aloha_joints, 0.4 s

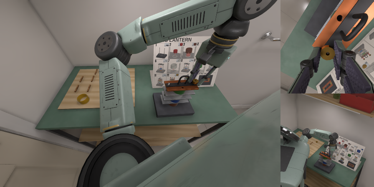R joints 11 110 62 105 62 110 131, 375 -383 204, 0 0 -100, 98 22 0, 23. Torso joints 619. Base. Head -27 52. Camera 223 -34 482, 55 -28 -79, -45 -89 0
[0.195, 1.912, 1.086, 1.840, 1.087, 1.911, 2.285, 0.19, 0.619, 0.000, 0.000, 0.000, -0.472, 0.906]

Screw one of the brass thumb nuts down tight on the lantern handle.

[0.196, 1.907, 1.087, 1.843, 1.091, 1.911, 2.300, 0.13, 0.619, 0.000, 0.000, 0.000, -0.471, 0.906]
